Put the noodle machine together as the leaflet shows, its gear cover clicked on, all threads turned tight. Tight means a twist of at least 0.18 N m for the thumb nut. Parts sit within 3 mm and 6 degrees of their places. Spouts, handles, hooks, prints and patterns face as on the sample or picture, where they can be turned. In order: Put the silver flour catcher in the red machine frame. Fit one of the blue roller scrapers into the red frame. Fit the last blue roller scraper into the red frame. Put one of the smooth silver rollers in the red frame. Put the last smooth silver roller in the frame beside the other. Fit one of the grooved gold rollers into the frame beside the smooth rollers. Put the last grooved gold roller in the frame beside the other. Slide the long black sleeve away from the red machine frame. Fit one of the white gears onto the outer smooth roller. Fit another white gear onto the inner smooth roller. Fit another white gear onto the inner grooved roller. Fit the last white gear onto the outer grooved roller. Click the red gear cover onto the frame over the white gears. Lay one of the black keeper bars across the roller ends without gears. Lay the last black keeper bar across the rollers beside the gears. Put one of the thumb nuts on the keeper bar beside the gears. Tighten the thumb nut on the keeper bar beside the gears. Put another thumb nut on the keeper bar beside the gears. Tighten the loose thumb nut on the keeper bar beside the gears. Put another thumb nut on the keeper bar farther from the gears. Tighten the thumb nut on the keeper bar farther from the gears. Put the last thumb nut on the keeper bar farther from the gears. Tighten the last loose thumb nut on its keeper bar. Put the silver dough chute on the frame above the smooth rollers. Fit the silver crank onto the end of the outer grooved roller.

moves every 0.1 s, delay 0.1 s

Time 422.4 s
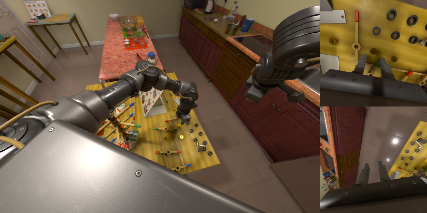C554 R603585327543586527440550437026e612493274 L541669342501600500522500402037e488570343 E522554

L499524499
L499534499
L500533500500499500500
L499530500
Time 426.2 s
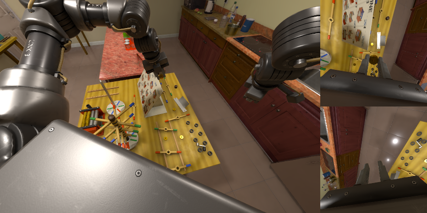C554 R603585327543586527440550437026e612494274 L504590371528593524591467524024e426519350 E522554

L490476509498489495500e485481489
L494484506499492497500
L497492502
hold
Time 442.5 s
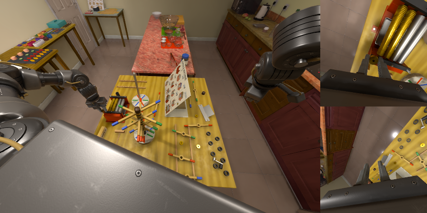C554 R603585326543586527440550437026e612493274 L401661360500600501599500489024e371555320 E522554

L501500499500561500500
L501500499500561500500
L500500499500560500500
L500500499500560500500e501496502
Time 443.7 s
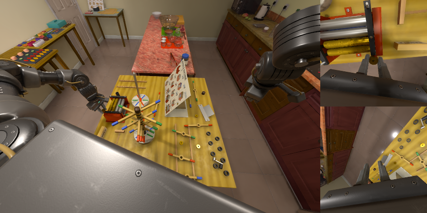C554 R603585326543586527440550437026e612493274 L400661360500600500462500408024e371553322 E522554

L500500500500455500508
L500500500500441500500e500501500
L500500500500440500500
L500500500500439500500
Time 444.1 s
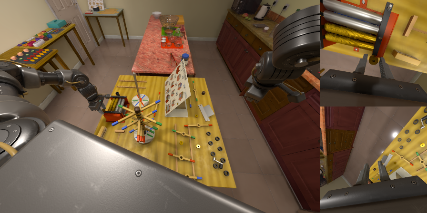C554 R603585326543586527440550437026e612493274 L401661360500600500517500401032e371554321 E522554

L500500500500439500500
L500500500500438500500
L500500499500440500500
L500500499500439500500e501499502
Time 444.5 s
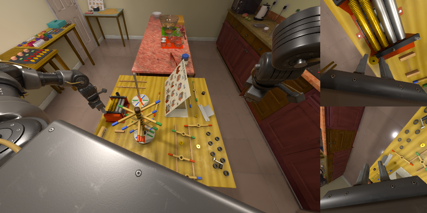C554 R603585326543586527440550437026e612493274 L400662360500600500583500445032e370556320 E522554

L501499500500439500500
L501499500500439500500
L500500499500439500500
L500500499499439500500
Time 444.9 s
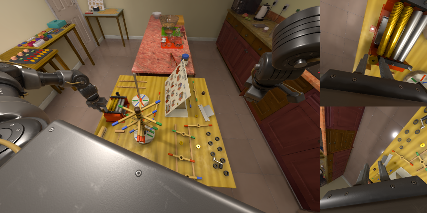C554 R603585326543586527440550437026e612493274 L401662359500600500598500522032e370555320 E522554

L500500500500439500500
L500500500500439500500
L500500500500439500500
L500499500499439500500
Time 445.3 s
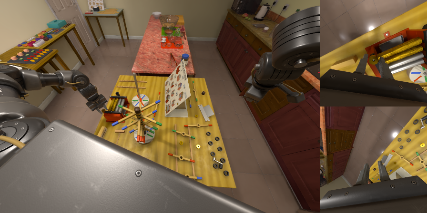C554 R603585326543586527440550437026e612493274 L401662359500600500560500580032e370556320 E522554

L500500500499440500500e501498502
L500500500500440500500
L500500500500439500500
L500499499500439500500
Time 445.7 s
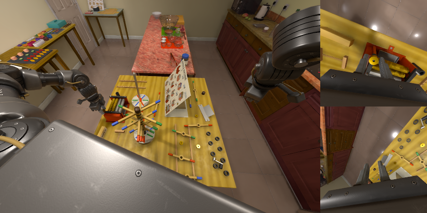C554 R603585326542586527440549437026e612493274 L401661360500600500484500599032e370556320 E522554

L500500500500440500500
L500500500500440500500
L500500500500439500500
L500500500499438500500
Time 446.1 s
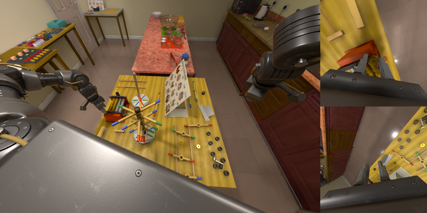C554 R603585326543586527440550437026e612493274 L401661360500600500418500557032e370557320 E522554

L500500500499439500500
L500500499500440500500e500499500
L501499500500443500500
L501499500500461500500
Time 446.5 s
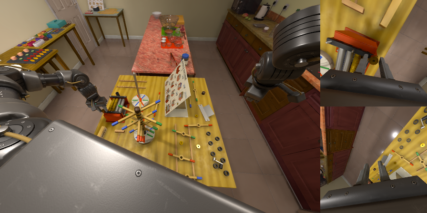C554 R603585326543586527440550437026e612493274 L400662359500600500405500470032e370558319 E522554

L500500500
hold
hold
hold
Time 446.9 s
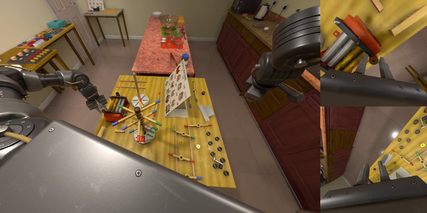C554 R603585326543586527440550437026e612493274 L400662360500600500415500447032e370558319 E522554

L500500499500522500485
L501500500500545500500
L501500500500559500500
L500500500500560500500
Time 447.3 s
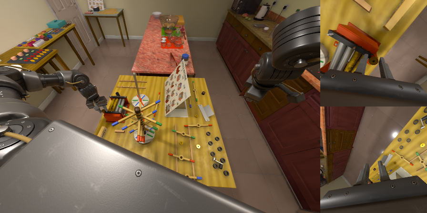C554 R603585326543586527440550437026e612493274 L400662359500600499400500491023e370558320 E522554

L501500500500561500500
L501500500500561500500e501497502
L501500500500561499494
L501500500500561499500
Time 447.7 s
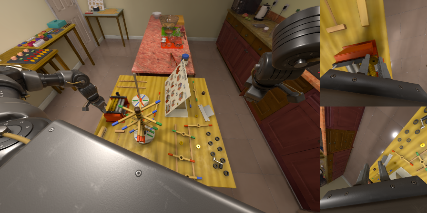C554 R603585326543586527440550437026e612493274 L400662360499600500419500558023e370558320 E522554

L501500500500560500500
L501500500500560500500
L501500500500561500500e501496502
L501500500500561500500
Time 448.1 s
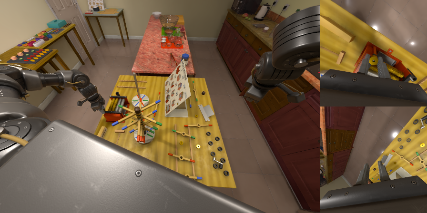C554 R603585326543586527440550437026e612493274 L400662360499600500496500600023e371557320 E522554

L501500499500561500500
L501500499500561500500
L501500499500561500500
L501500499500561500500
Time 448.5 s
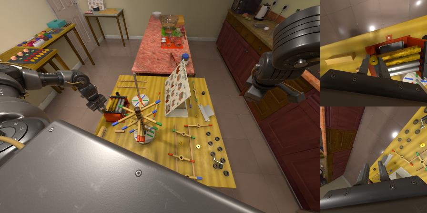C554 R603585326543586527440550437026e612493274 L400662360499600500569500572023e371556320 E522554

L501500499500561500500
L501500499500560500500e501496502
L501500499500560500500
L501500499500561500500
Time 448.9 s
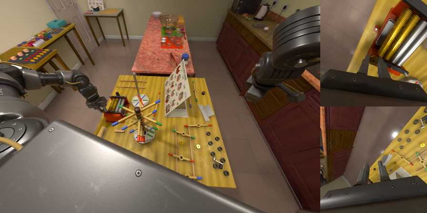C554 R603585326543586527440550437026e612493274 L400662360500600501600500510023e371556320 E522554

L501500499500561500500
L501500499500561500500
L501500499500560500500
L500500499500561500500
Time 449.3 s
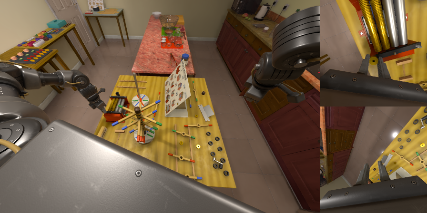C554 R603585326543586527440550437026e612493274 L401662360500600500569500428023e371555321 E522554

L500500499500561500500e501496502
L500500499500561500500
L500500499500561500500
L500500499500557500500
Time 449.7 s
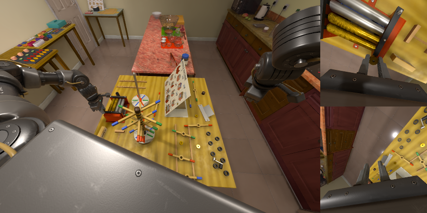C554 R603585326543586527440550437026e612493274 L400662360500600500495500400023e371554321 E522554

L500500500500538500500
L500500500500517500500
L500500500500504500500
hold
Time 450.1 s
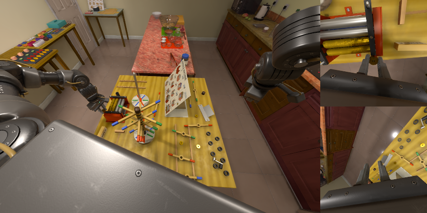C554 R603585326543586527440550437026e612493274 L400662360500600500462500407023e371554322 E522554

hold
L500500500500478500510
L500500500500456500500
L500500500500442500500
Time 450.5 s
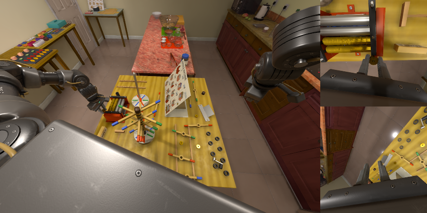C554 R603585326543586527440550437026e612493274 L401662360500600500478500403023e371554321 E522554

L500500500500440500500e499500499
L500500500500440500500
L501500500500441500500
L501500499500441500500
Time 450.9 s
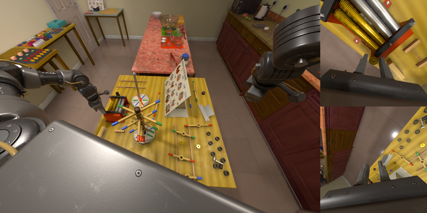C554 R603585326543586527440550437026e612493274 L400662360500600500562500421033e371554321 E522554

L500499500500440500500
L500499499500440500500e500500500
L500500500500440500500
L501500500500441500500
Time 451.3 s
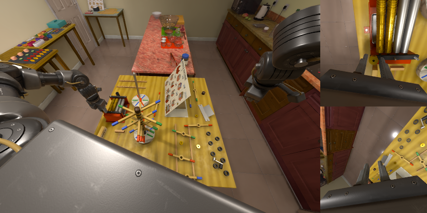C554 R603585326543586527440550437026e612493274 L401662359500600500598500479033e371555320 E522554

L500500500500441500500
L500500500500440500500
L500500500500441500500
L500500499500441500500
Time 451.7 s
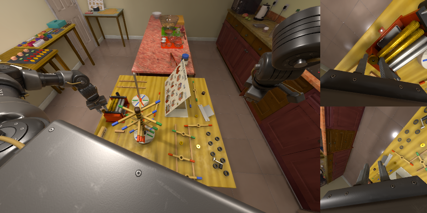C554 R603585326543586527440550437026e612493274 L401662360500600500578500562033e370557320 E522554

L500499500500440500500e501498502
L500500499499441500500
L500499500500441500500
L500500500500441500500
